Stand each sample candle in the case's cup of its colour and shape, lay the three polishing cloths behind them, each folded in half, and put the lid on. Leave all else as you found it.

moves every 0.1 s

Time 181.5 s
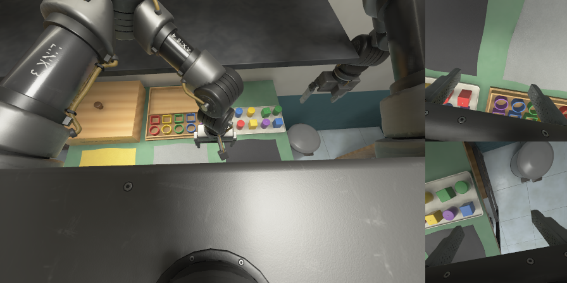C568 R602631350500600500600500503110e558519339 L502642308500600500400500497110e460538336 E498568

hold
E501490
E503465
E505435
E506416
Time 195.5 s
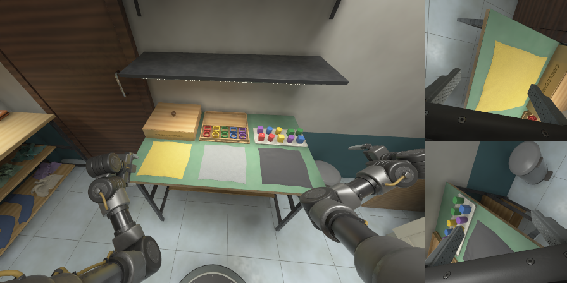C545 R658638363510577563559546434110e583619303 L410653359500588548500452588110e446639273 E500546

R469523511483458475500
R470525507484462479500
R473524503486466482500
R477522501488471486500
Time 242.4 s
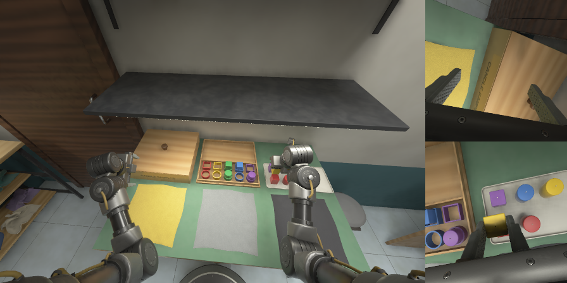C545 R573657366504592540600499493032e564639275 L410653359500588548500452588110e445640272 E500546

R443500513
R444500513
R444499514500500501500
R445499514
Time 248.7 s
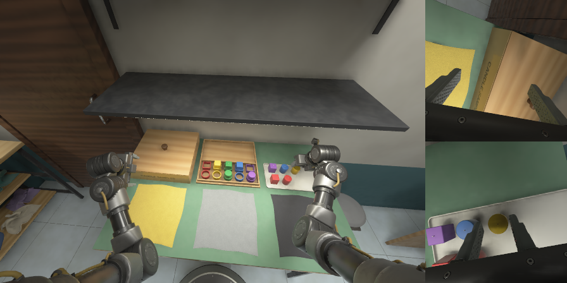C545 R609667376503591541600500492043e576633286 L410654359500588548500452588110e445640272 E500546

R501513500
R500511500
R500509500
R500508500
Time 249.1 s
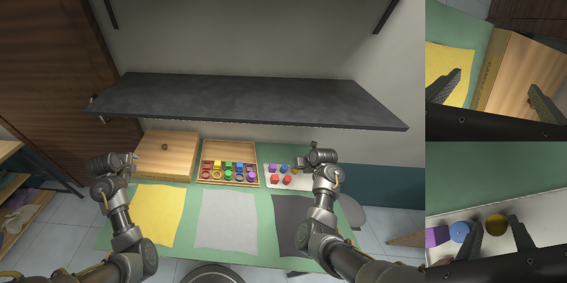C545 R609671376503591541600500492043e577634284 L410654359500588548500452588110e445640272 E500546

R500506500
hold
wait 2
R500500500500500500495
hold
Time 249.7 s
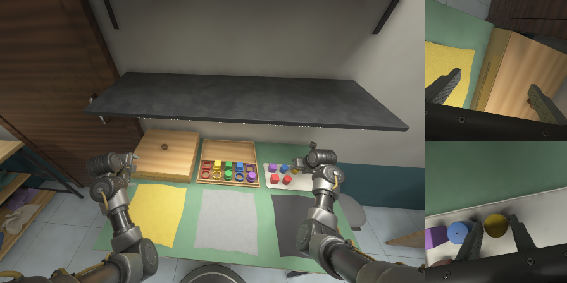C545 R609673376503591541600500492043e578634284 L410654359500588548500452588110e445640272 E500546

hold
R500500500500500500495
hold
R500500499500500500495
hold
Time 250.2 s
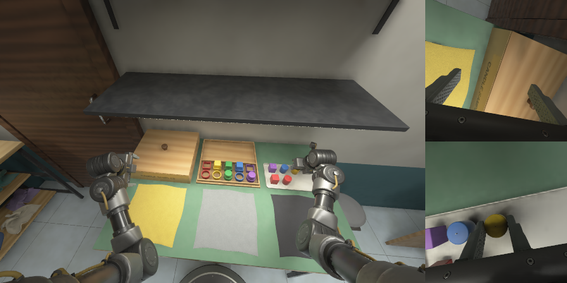C545 R609673376503591541600500492035e578634284 L410654359500588548500452588110e445640272 E500546

R499500500500500500495
hold
hold
hold
R500492500
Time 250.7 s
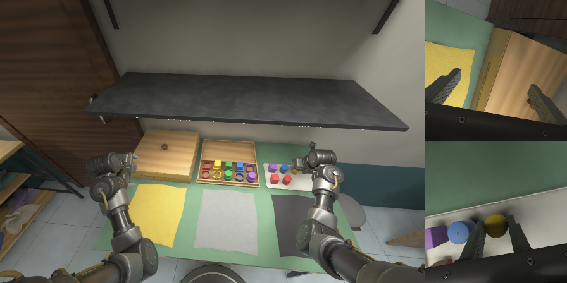C545 R609673376503591541600500492035e578634284 L410654359500588548500452588110e445640272 E500546

R500483500
R500472500
R498467499
R486467499
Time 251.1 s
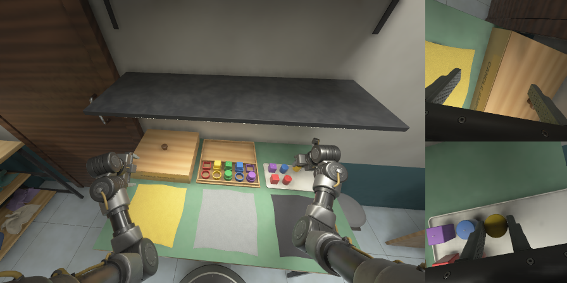C545 R609664376503591541600500492035e575633286 L410654359500588548500452588110e445640272 E500546

R471472498
R455483497
R448491496
R444498496
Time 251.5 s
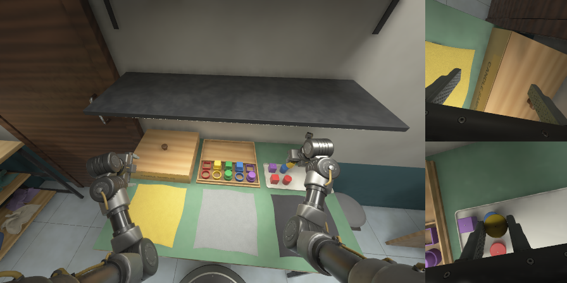C545 R595656374504591541600500491035e568634285 L410654359500588548500452588110e445640272 E500546

R443500496
R443501496
R443500496
R443500496
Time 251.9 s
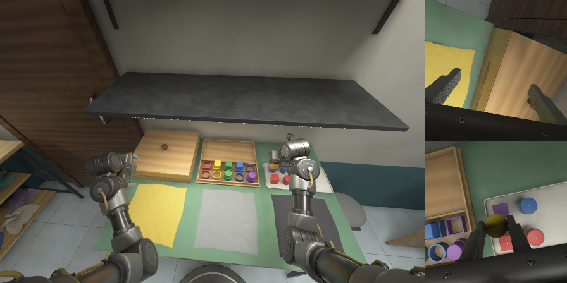C545 R574656373504591541600500491035e565637280 L410654359500588548500452588110e445640272 E500546

R443500496
R443500496e494500501
R443500496
R442500496
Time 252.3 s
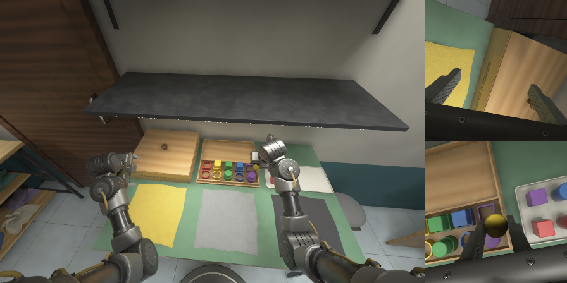C545 R552656372504591541600500491035e564637280 L410654359500588548500452588110e445640272 E500546

R443500496
R443499496
R443499496
R443500496
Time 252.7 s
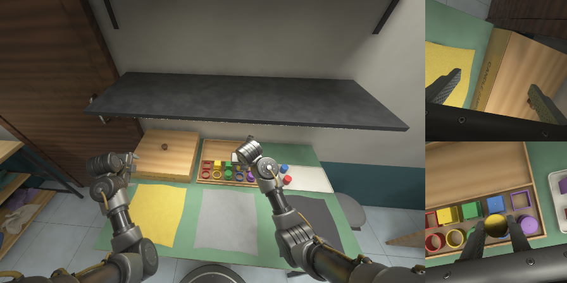C545 R534656370504591541600500491035e562635284 L410653359500588548500452588110e445640272 E500546

R443500496
R447502496
R452504496
R464511497
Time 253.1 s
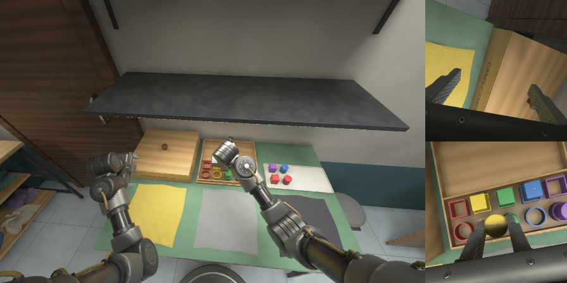C545 R511657369504591541600500491035e556631290 L410653359500588548500452588110e445640272 E500546

R477517498
R490520499
R497516500
R500510500
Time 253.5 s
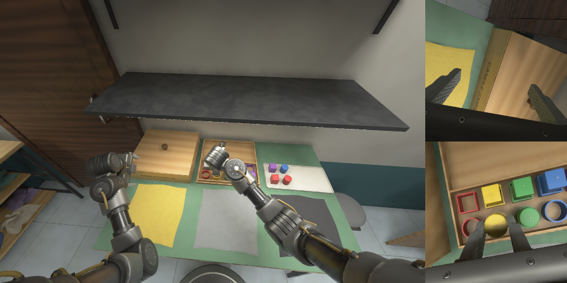C545 R505664368503591541600500492035e555630291 L410654359500588548500452588110e445640272 E500546

hold
hold
hold
R501501499
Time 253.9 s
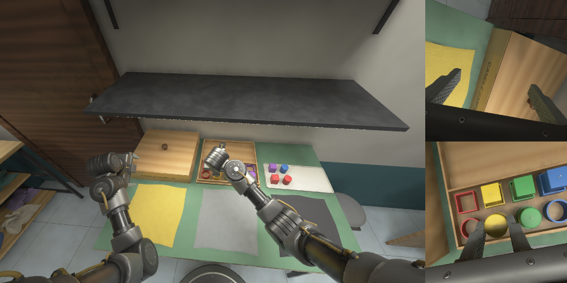C545 R505665368503591541600500492035e556630291 L410654359500588548500452588110e445640272 E500546

R501502499
R501504499
R500506500
R500508500
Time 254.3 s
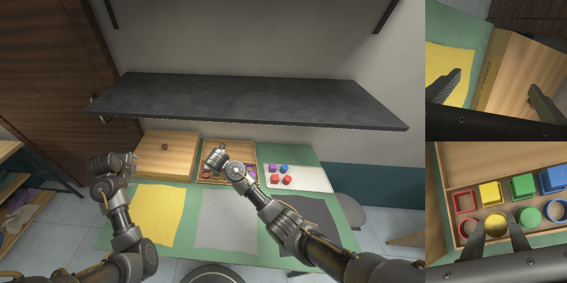C545 R505666368503591541600500492035e556630291 L410653359500588548500452588110e445640272 E500546

R500508500
R500508500
R500508500
R500508500
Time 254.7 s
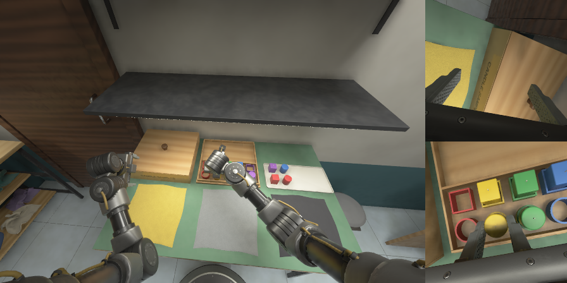C545 R505670368503591541600500492035e557631291 L410653359500588548500452588110e445640272 E500546

R500507500
hold
R500501499500500500510
R500500500500500500508
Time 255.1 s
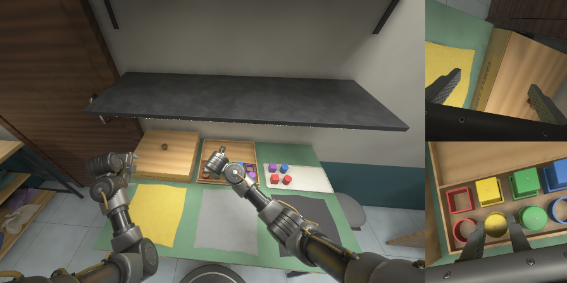C545 R505671368503591541600500492035e557631291 L410653359500588548500452588110e445640272 E500546

hold
R500500500
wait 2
R500491500
R501482500
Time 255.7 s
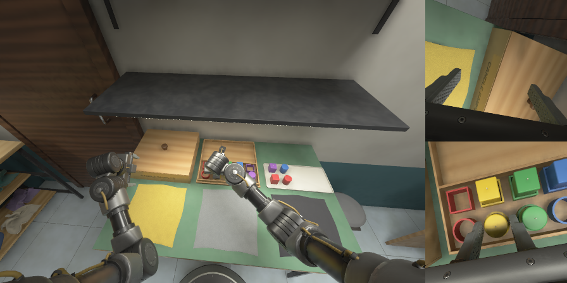C545 R505670368503591541600500492043e557631291 L410653359500588548500452588110e445640272 E500546

R508473499
R518473498
R534479497
R547488496
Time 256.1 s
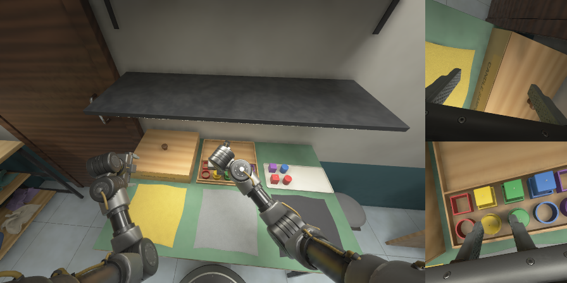C545 R511661368503591541600500492043e558632288 L411654359500588548500452588110e445640272 E500546

R556496495
R560499494
R559500494
R560500494
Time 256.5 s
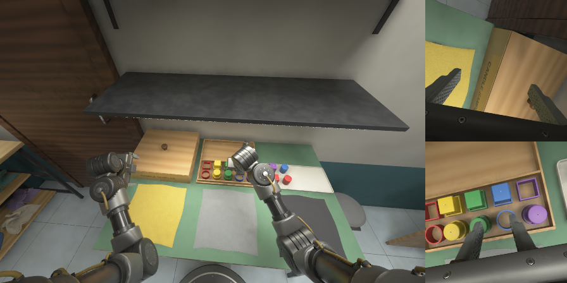C545 R532660365503591541600501492043e564637279 L410653359500588548500452588110e445640272 E500546

R560500495e502508480
R560500495e498507483
R559500495
R559500494
